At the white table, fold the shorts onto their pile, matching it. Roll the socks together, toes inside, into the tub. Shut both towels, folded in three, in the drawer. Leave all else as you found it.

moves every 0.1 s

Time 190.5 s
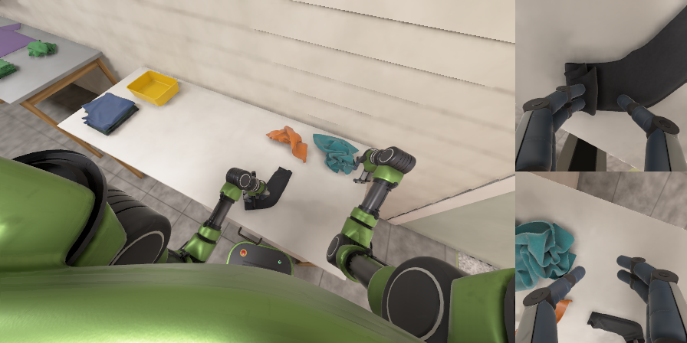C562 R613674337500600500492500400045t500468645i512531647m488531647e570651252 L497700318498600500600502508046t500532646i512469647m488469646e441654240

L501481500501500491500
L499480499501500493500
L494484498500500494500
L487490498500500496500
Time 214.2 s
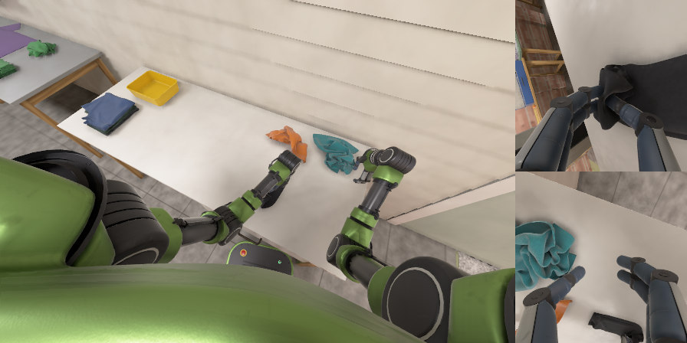C562 R613674337500600500492500400045t500468645i512531647m488531647e569651251 L507698324437570465561572534001t500513645i512495647m488495647e470649276

L509509504495495508500
L506508503496496506500
L503505502
hold
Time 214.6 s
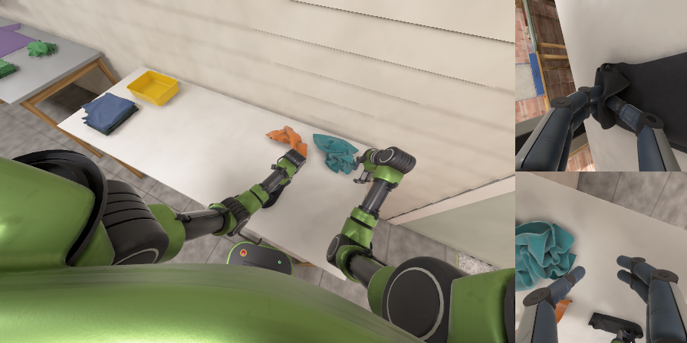C562 R613674337500600500492500400045t500468645i512531647m488531647e569651251 L510701325434562458553578532001t500513645i512495647m488495647e476645281

hold
L499500499501500500500
hold
hold
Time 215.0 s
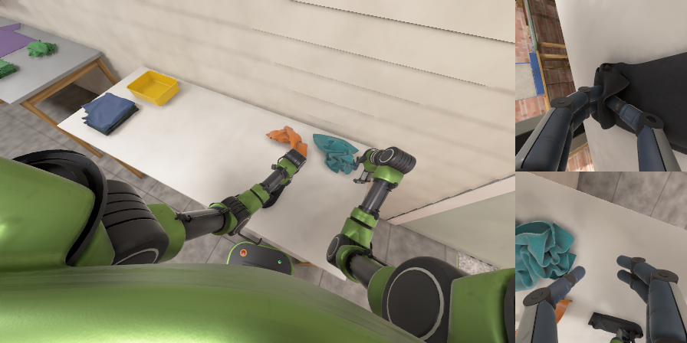C562 R613674337500600500492500400045t500468645i512531647m488531647e569651251 L510701325433562458553578533001t500513645i512495647m488495647e477645282

hold
L500498500501499498500t500492497i500506497m500506497
L500496500503499495500t500503499i500493499m500494499
L500495500504499493500t500514501i500480500m500480500
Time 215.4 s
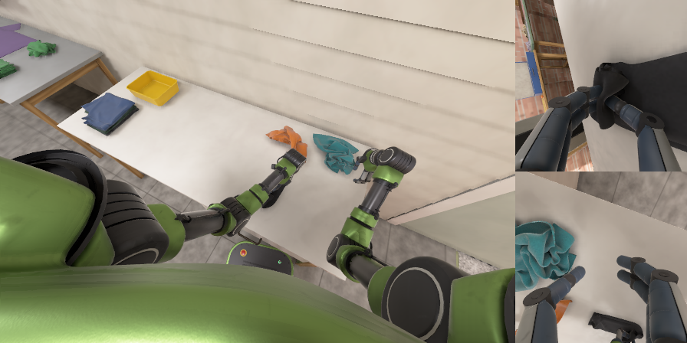C562 R613674337500600500492500400045t500468645i512531647m488531647e569651251 L510700325436565459555576535005t500514644i512492647m488492647e476646281

L500495500505500492500t500518501i500480500m500480500
L500497500506500490500t500516501i500480500m500479500
L500499500508500487500t500508500m500488499
L500500500510500485500
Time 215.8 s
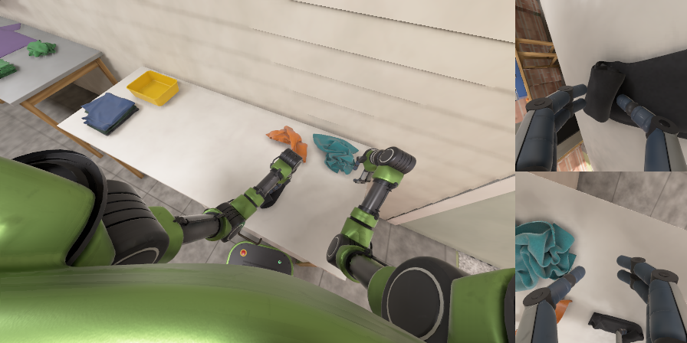C562 R613674337500600500492500400045t500468645i512531647m488531647e569651251 L511700325444575464563566540044t500531645i512471647m488470646e471648277

L500501500510500484500m500498500
L500501500510500484500
L500501500510500484500
L500501500510500484500
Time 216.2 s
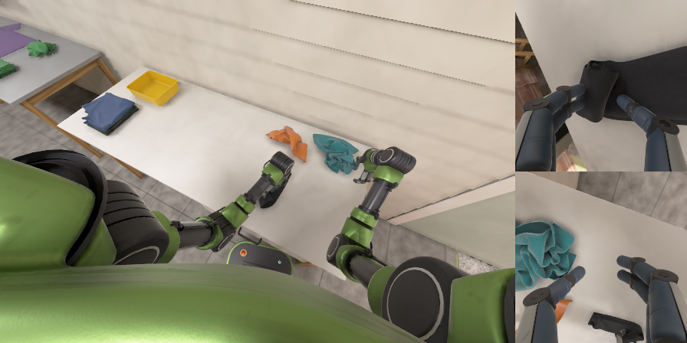C562 R613674337500600500492500400045t500468645i512531647m488531647e570651251 L512701326458586473573550546045t500532645i512469647m488469647e464652270

L500500500510500484500
L500500500510500484500
L499499499511500483500
L499499499511500483500
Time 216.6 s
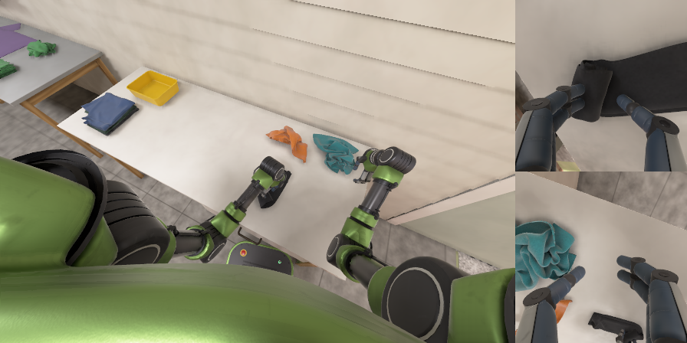C562 R613674337500600500492500400045t500468645i512531647m488531647e570651251 L513701326477596485581527551045t500532645i512469647m488469647e456654262

L499498499511500483500
L499498499511500483500
L499497499511500483500
L499492499509500486500
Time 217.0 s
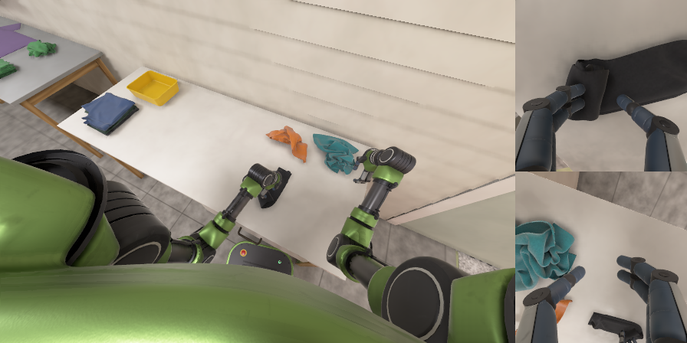C562 R613674337500600500492500400045t500468645i512531647m488531647e570651251 L513700327497600497585504553046t500532645i512469647m488469647e448655253

L499485499506500490500
L499480500504500494500
L499478499503500496500
L496482497503500496500
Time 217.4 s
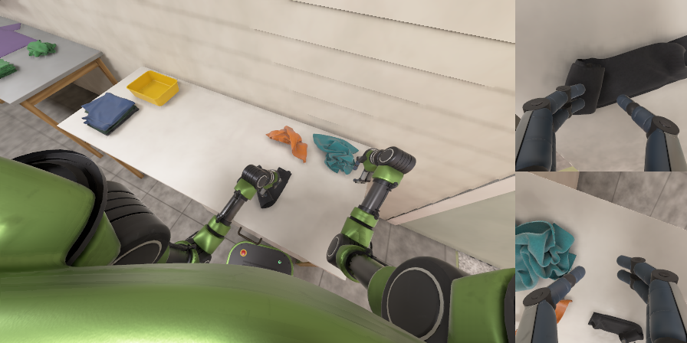C562 R613674337500600500492500400045t500468645i512531647m488531647e570651252 L513694327504600503584495553046t500532645i512469647m488469647e444655249

L493487495503500496500
L490491493503500495500
L490492493502500496500
L493495495501500497500
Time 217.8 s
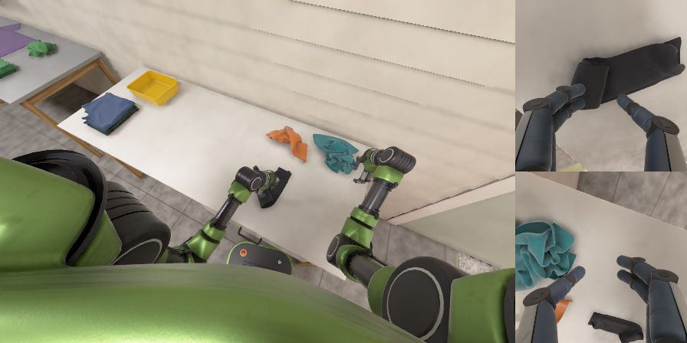C562 R613674337500600500492500400045t500468645i512531647m488531647e570651252 L511691325510599506584489553046t500532645i512469647m488469647e441654244

hold
L499499499
hold
L499499499
hold
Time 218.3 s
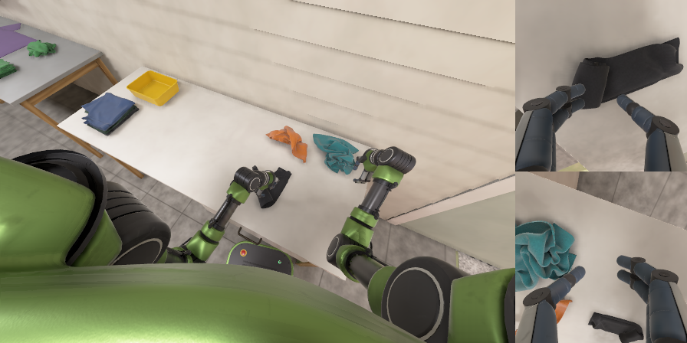C562 R613674337500600500492500400045t500468645i512531647m488531647e570651252 L510691325510599506584488553046t500532645i512469647m488469647e441654243

L498500499
L497500500501499500500 B500499498
L495500501 B499499496
L493499502500498500500 B498498494
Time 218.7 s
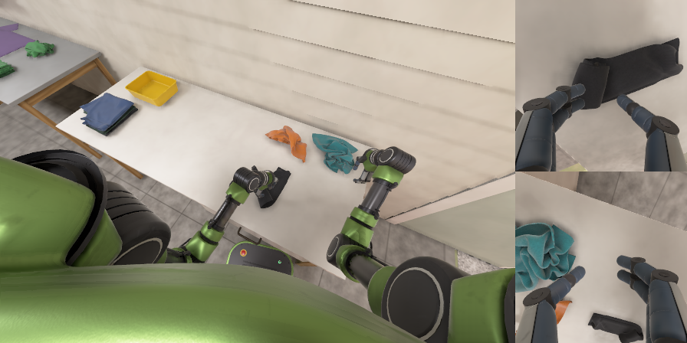C562 R613674337500600500492500400045t500468645i512531647m488531647e570651252 L509691325510599506584488554046t500532645i512469647m488469647e440654243

L490499503500498500500 B498497492
L487499503500498500500 B498496489
L485500504500497500500 B497496487
L483500505500497500500 B497496485
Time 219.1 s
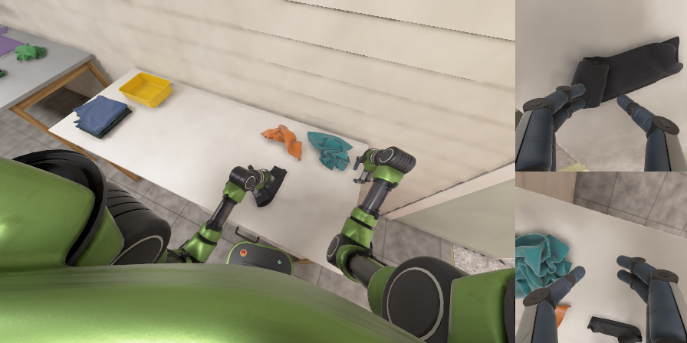C562 R613674337500600500492500400045t500468645i512531647m488531647e569651252 L505691327510599506582488556046t500532645i512469647m488469647e440654241

L480500505500496500500 B496495484
L477499506500496500500 B496494482
L476500506500495500500 B495494481
R500499499 L475499506501495500500 B496494479
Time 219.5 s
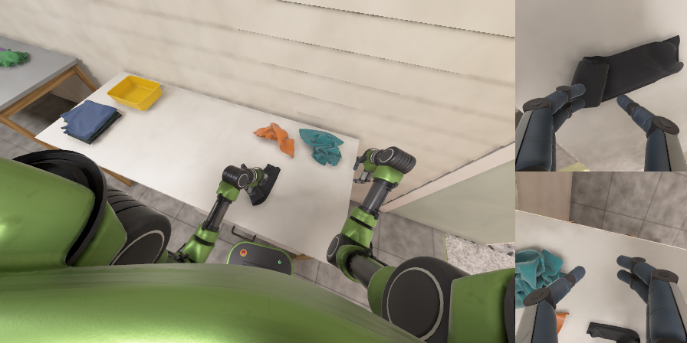C562 R613674337500600500492500400045t500468645i512531647m488531647e569651252 L498691329510599507579488560046t500532645i512469647m488469647e440654239

L473500507501494500500 B495493478
L471499507500494500500 B495492477
L469500506500494501500 B494492476
L468499505500494501500 B495492476
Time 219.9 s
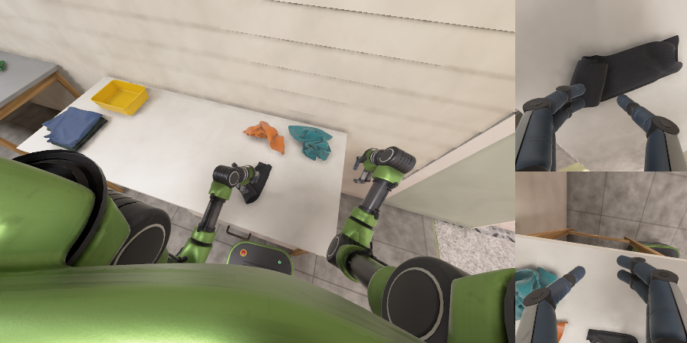C562 R613674337500600500492500400045t500468645i512531647m488531647e569651253 L488691331510599508575488565046t500532645i512469647m488469647e441653236

L468500505500494501500 B494492475
L467499505500494500500 B494492475
L467500505500494500500 B494492474
L467499504500494500500 B495492475
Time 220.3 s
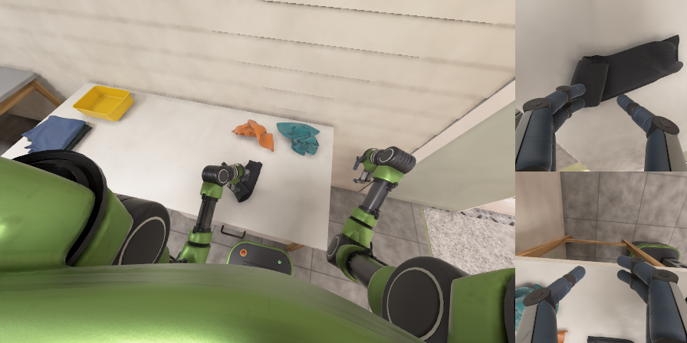C562 R614674337500600500492500400045t500468645i512531647m488531647e570651252 L479691333509599508571488570046t500532645i512469647m488469647e443653233

L467500503500494501500 B494492475
L468500503500494501500 B494493475
L468500502500494501500 B494493476
L469499501500494500500 B495493477
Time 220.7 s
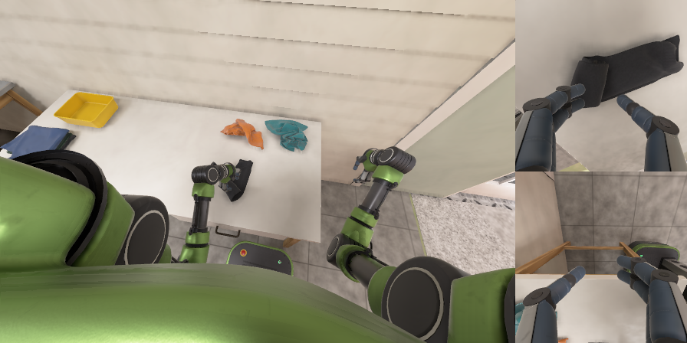C562 R614674337500600500492500400045t500468645i512531647m488531647e569651253 L467691335508599508565488575046t500532645i512469647m488469647e446652232

L470499501500494500500 B495493478
L472499500500495500500 B496493479
L474500500500495501500 B496493480
L476500500500495501500 B496494482
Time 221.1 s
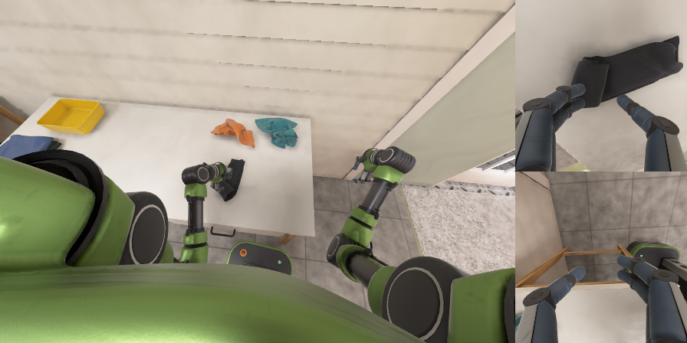C562 R614674337500600500492500400045t500468645i512531647m488531647e570651252 L459690335508599509561488579046t500532645i512469647m488469647e449652231

L478500499500496501500 B496495483
L480500499501496500500 B496496485
L482500499500497500500 B497496487
L485500499500497500500 B498497490
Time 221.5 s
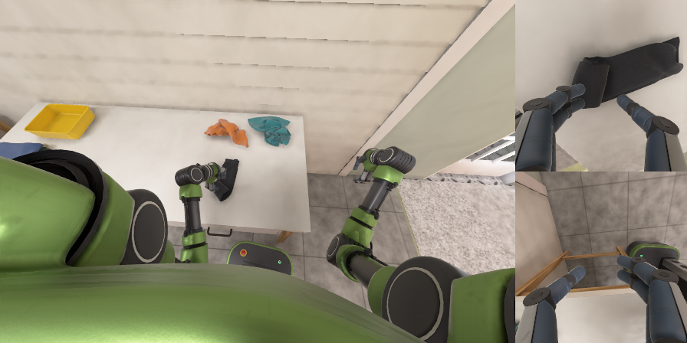C562 R614674338500600500492500400045t500468645i512531647m488531647e570651252 L451691335507599510557488582046t500532645i512469647m488469647e451652232

L487499499500498500500 B498497492
L490500499500498500500 B498498493
L493499499 B499498495
hold
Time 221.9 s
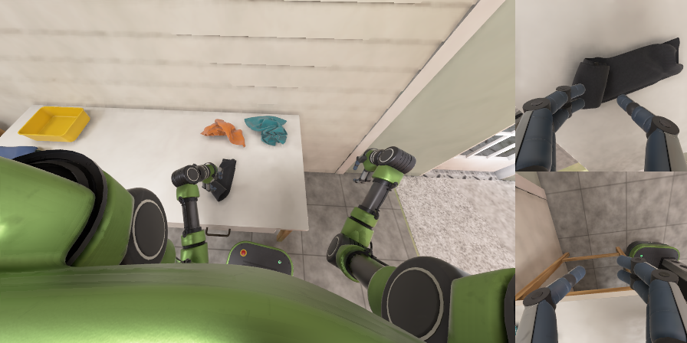C562 R614674338500600500492500400045t500468645i512531647m488531647e570651252 L448691335507599510555488583046t500532645i512469647m488469647e452652232

L498500499 B500499499
L497500499 B500500498
L495500498500499500500 B500499496
L492499497 B500498494
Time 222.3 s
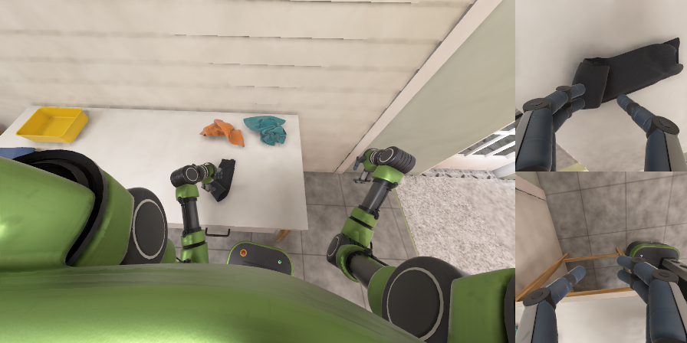C562 R614674337500600500492500400045t500468645i512531647m488531647e570651252 L447691335507599510555488583046t500532645i512469647m488469647e452652232

L489499496500498500500 B500497492
L486499495500497500500 B500496490
L484500495500497500500 B500495488
L481500494500497500500 B500495486
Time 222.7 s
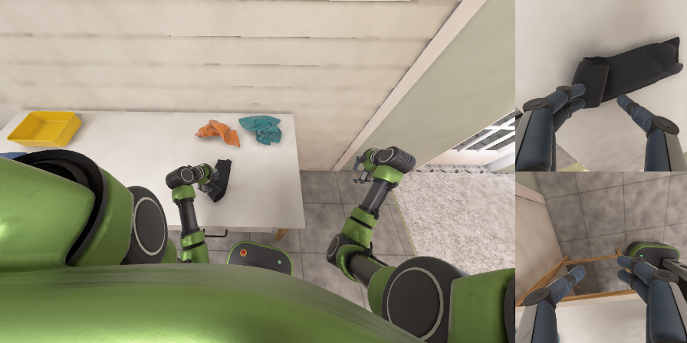C562 R614674337500600500492500400045t500468645i512531647m488531647e570651252 L442691334507599510552488585046t500532645i512469647m488469647e453652232

L479500493500496500500 B500495484
L476500492500496500500 B500494483
L474499491500495501500 B500493481
L473499490500495501500 B500493480
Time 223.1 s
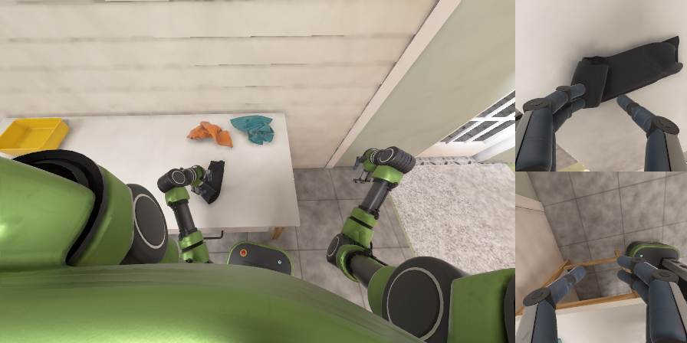C562 R614674337500600500492500400045t500468645i512531647m488531647e570651252 L435691331506599510548488587046t500532645i512469647m488469647e456652232

L472499489500495501500 B500492479
L470500488500495500500 B500492478
L468500487500494500500 B500492476
L467500486500494500500 B500492475
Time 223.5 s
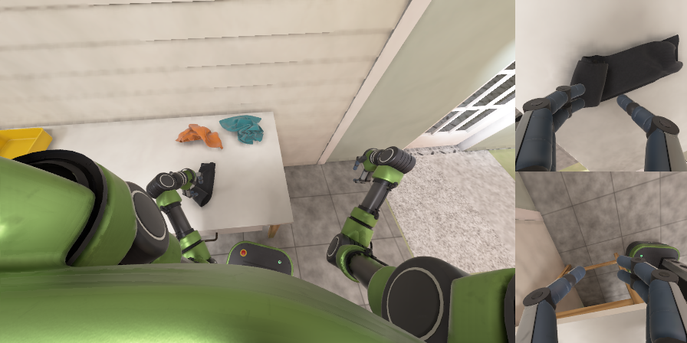C562 R614674337500600500492500400045t500468645i512531647m488531647e569651252 L424691328506599511542488590046t500532645i512469647m488469647e459652234

L466500486500494500500 B500491475
L467499485500494500500 B500491475
L467499484500494501500 B500491475
L467499483500493501500 B500491475
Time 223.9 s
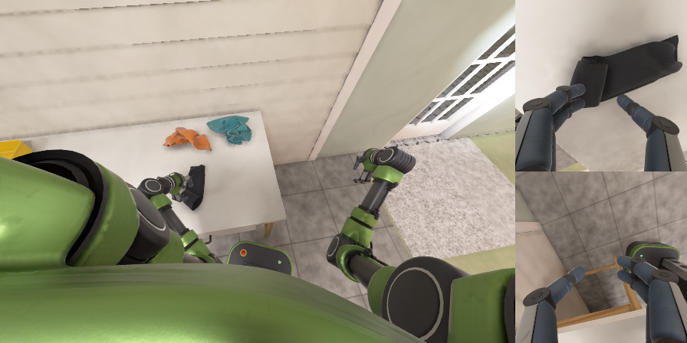C562 R614674337500600500492500400045t500468645i512531647m488531647e569651252 L413691323505599512536487592046t500532645i512469647m488469647e461652237

L467500482500493501500 B500490474
L467500482499493500500 B500490474
L468500481499494500500 B500491475
L469499481499494500500 B500492476
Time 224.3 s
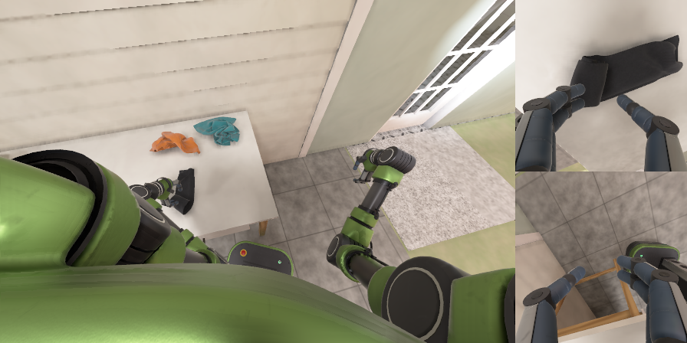C562 R613674337500600500492500400045t500468645i512531647m488531647e569651252 L402691317504599511529488595046t500532645i512469647m488469647e461653241

L469500481500494500500 B500492476
L470500482500494500500 B500492477
L473500482500495501500 B500492478
L475499482500495501500 B500492479
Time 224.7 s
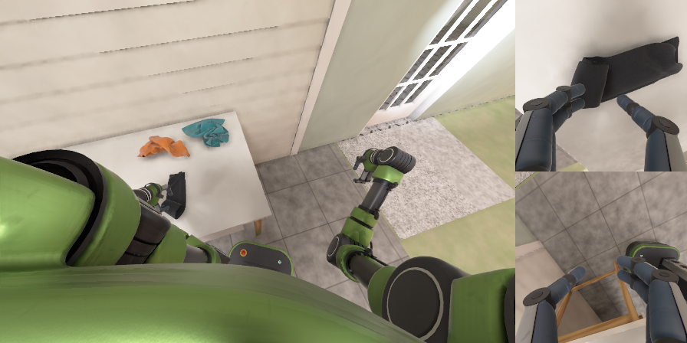C562 R614674337500600500492500400045t500468645i512531647m488531647e569651252 L393691311503599512522488597046t500532645i512469647m488469647e460654245

L477499483500495501500 B500493480
L478500483499495500500 B500493482
L480500485499496500500 B500494483
L481500486499496500500 B500495485
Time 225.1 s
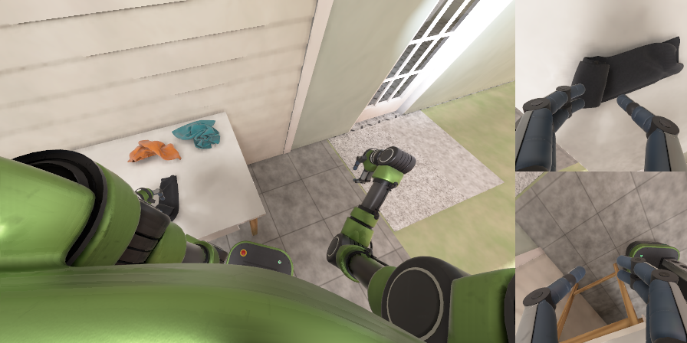C562 R614674337500600500492500400045t500468645i512531647m488531647e569651252 L385691306502599512517488598046t500532645i512469647m488469647e458654248

L484499487500497500500 B500496487
L486500488500497500500 B500496489
L489500490 B500496490
L491500492500498500500 B500497492
